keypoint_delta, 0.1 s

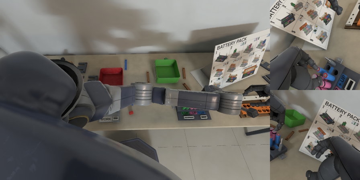R 572 534 251, -32 94 11, -36 -23 90, 40, tips 15 19 125, 24 74 126, 6 74 125, -10 40 66, -21 39 60. L 373 562 253, 0 100 3, -47 3 -88, 9, tips 15 -30 124, 15 -63 125, 6 -45 63, -10 -43 56, -22 -41 51. Base. Head 34 60. Camera 1526, 0 87 49, 100 0 0

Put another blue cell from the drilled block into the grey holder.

R500500500498499504501501496t500500500i500499500m500500500r500500500l501500500 L483469522498501496499501505t500501500i500499500m500501506r500502505l501502505 B500500500 E500500
